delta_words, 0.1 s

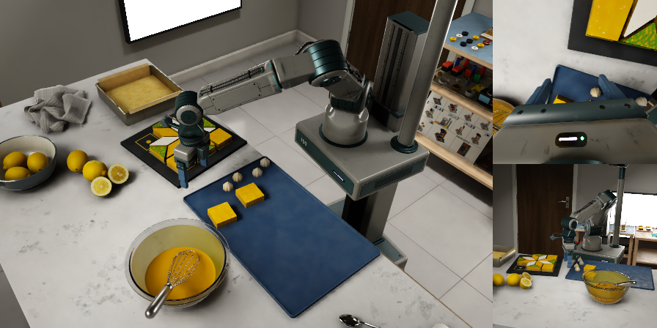R -141 923 986, -1 100 1, 47 0 88, 92. Base. Camera 1004, 0 67 74, 100 -1 0

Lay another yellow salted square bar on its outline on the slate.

R right 32 down 7 near 40 ccw 4 B500500500
